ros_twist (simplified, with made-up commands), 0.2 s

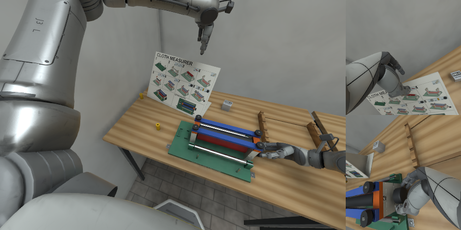R 490 -245 52, -25 90 -36, 76 -5 -65, 58, tips 12 13 133, 25 86 136, 6 88 135, -11 44 65. L 765 106 341, 0 0 -100, -100 -1 0, 24, tips 14 -23 134, 16 -79 136, 7 -47 80, -11 -43 71. Base. Camera 130 26 547, 64 24 -73, 35 -94 0

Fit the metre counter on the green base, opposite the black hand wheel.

right_twist: {linear: {x: 0.000, y: 0.000, z: 0.000}, angular: {x: 0.00, y: 0.00, z: 0.00}}
right_gripper: {position: 0.065}
right_thumb: {thumb_x: 0.000, thumb_y: 0.000, thumb_z: 0.000}
right_index: {index_x: 0.000, index_y: 0.005, index_z: 0.001}
right_middle: {middle_x: 0.000, middle_y: 0.000, middle_z: 0.000}
right_ring: {ring_x: -0.002, ring_y: -0.002, ring_z: 0.013}
left_twist: {linear: {x: 0.000, y: 0.000, z: 0.000}, angular: {x: 0.00, y: 0.00, z: 0.00}}
left_gripper: {position: 0.024}
left_thumb: {thumb_x: 0.000, thumb_y: 0.000, thumb_z: 0.000}
left_index: {index_x: 0.000, index_y: 0.000, index_z: 0.000}
left_middle: {middle_x: 0.000, middle_y: 0.000, middle_z: 0.000}
left_ring: {ring_x: 0.000, ring_y: 0.000, ring_z: 0.000}
cmd_vel: {linear: {x: 0.000, y: 0.000}, angular: {z: 0.00}}
